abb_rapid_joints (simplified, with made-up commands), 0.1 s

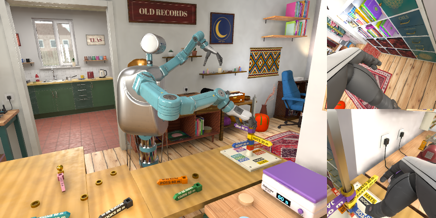R joints 70 60 -70 108 38 -64 108, 582 -295 208, 37 41 -84, 74 -67 0, 39, tips 15 10 124, 15 84 126, 6 44 74. L joints 125 48 -77 101 87 -99 52, 468 229 494, 0 0 -100, -100 0 0, 96, tips 15 12 123, 21 -106 124, 4 -106 125. Torso joints 383. Base. Camera 278 -1252 559, -12 96 -26, 99 11 -3
T_ROB_R: MoveAbsJ [69.5,60.4,-70.0,107.5,37.9,-63.5,107.6], v10, fine, tool0;
T_ROB_R: g_MoveTo 39.2;
T_ROB_R: Set_thumb [15.2,9.8,124.4];
T_ROB_R: Set_index [15.4,84.0,125.6];
T_ROB_R: Set_middle [6.4,43.9,73.8];
T_ROB_L: MoveAbsJ [124.9,47.7,-77.3,100.7,87.3,-98.6,52.4], v10, fine, tool0;
T_ROB_L: g_MoveTo 96.0;
T_ROB_L: Set_thumb [15.2,12.0,123.1];
T_ROB_L: Set_index [21.2,-105.7,124.2];
T_ROB_L: Set_middle [4.1,-106.2,125.3];
Set_torso [383.1];
Set_base [0.0,0.0,0.0];

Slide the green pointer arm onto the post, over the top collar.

T_ROB_R: MoveAbsJ [65.5,72.1,-69.8,108.1,45.5,-48.4,96.7], v500, fine, tool0;
T_ROB_R: g_MoveTo 35.4;
T_ROB_R: Set_thumb [15.2,12.2,124.4];
T_ROB_R: Set_index [15.4,81.2,125.5];
T_ROB_R: Set_middle [6.4,43.6,73.2];
T_ROB_L: MoveAbsJ [124.8,47.7,-77.4,100.7,87.3,-98.6,52.4], v10, fine, tool0;
